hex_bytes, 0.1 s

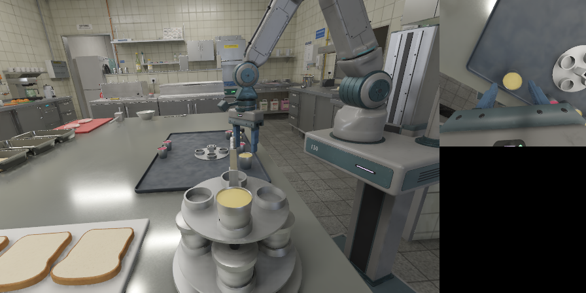R 75 237 667, 0 100 0, -66 0 75, 64. Camera 1170, -2 33 94, 100 5 0

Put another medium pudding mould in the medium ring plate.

7FF80086C80781B81C6A9
